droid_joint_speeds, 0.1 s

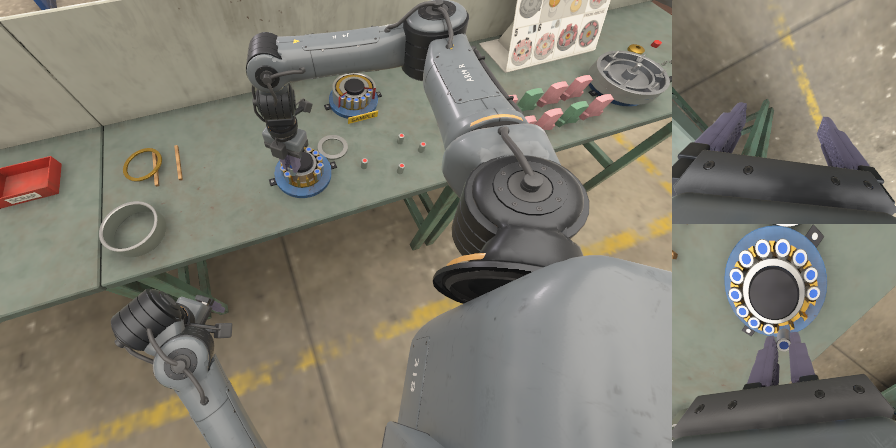R joints 78 74 -87 96 -82 -4 27, 430 -485 115, 0 0 -100, -99 11 0, 19. L joints 22 -10 -36 91 12 -115 26, 462 -35 85, 0 0 -100, 0 100 0, 94. Torso joints 444. Base. Head -73 64. Camera 178 -59 736, 12 -42 -90, -96 -29 0

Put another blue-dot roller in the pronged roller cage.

[-0.08, -0.03, -0.03, -0.05, 0.11, -0.03, -0.02, 0.91, 0.00, 0.00, 0.00, 0.00, 0.00, 0.00, 0.00, 0.00, 0.000, 0.000, 0.000, 0.00, 0.00, 0.00]
